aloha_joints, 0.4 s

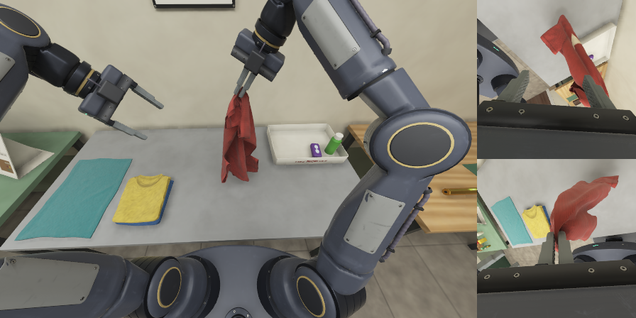R joints -17 30 33 46 -17 100 56, 470 -3 497, 10 42 -90, -25 -87 -44, 5. L joints -2 -1 -5 77 15 95 60, 394 233 456, 17 -56 -81, 85 -34 41, 84. Torso joints 500. Base. Head 0 50. Camera 49 1 709, 64 0 -77, 0 -100 0
[-0.042, -0.025, -0.085, 1.339, 0.257, 1.656, 1.055, 0.76, -0.304, 0.531, 0.583, 0.798, -0.297, 1.739, 0.985, 0.05, 0.500, 0.000, 0.000, 0.000, 0.001, 0.872]

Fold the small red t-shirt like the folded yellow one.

[-0.022, -0.035, -0.103, 1.363, 0.367, 1.639, 1.227, 0.67, -0.295, 0.506, 0.537, 0.847, -0.228, 1.699, 1.261, 0.03, 0.500, 0.000, 0.000, 0.000, 0.002, 0.870]
